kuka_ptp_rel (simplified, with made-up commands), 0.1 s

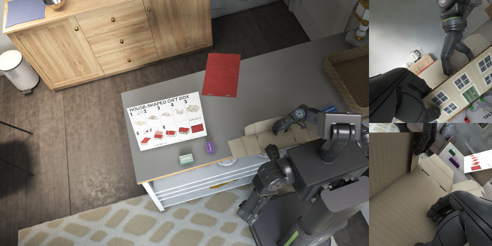R joints 26 28 -49 82 69 -58 -58, 448 -85 755, 1 0 -100, 12 99 0, 44, tips 13 11 104, 18 68 105, 3 68 105, -11 68 102, -23 70 92. L joints -11 24 -55 111 -59 -49 81, 345 21 792, 47 -15 -87, -87 9 -48, 6, tips 12 -31 103, 17 -50 105, 3 -48 105, -11 -47 103, -23 -48 92. Torso joints 773. Base. Camera -323 552 2518, 51 -6 -86, -30 -95 -12

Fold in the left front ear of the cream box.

R: GRIP(47.3)
L: PTP_REL {A1 -0.18, A2 0.22, A3 0.09, A4 0.11, A5 -0.68, A6 0.32, A7 0.75}
L: GRIP(8.0)
L: SET_thumb({thumb_x 0.0, thumb_y 2.1, thumb_z 0.1})
L: SET_index({index_x 0.0, index_y -1.5, index_z 0.1})
L: SET_middle({middle_x 0.0, middle_y -1.5, middle_z 0.1})
L: SET_ring({ring_x 0.0, ring_y -1.3, ring_z 0.1})
L: SET_little({little_x -0.2, little_y -1.3, little_z 0.0})
